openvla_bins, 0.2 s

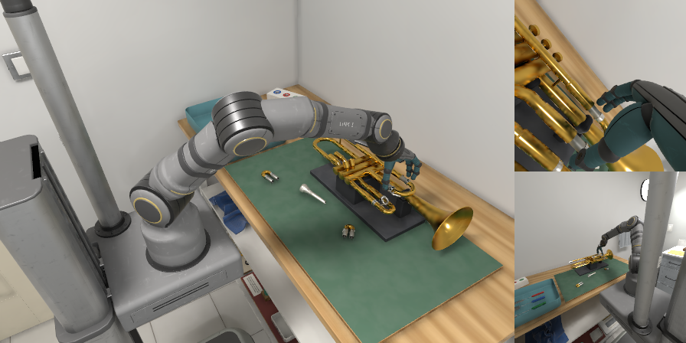R 350 22 925, 12 83 54, 89 -33 32, 71, tips 13 -3 104, 20 81 105, 6 81 105. Base. Camera 747, -8 -79 -60

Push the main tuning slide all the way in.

127 133 111 131 127 129 225 128 128 128 128 128 128 128 128 128 128 128 128
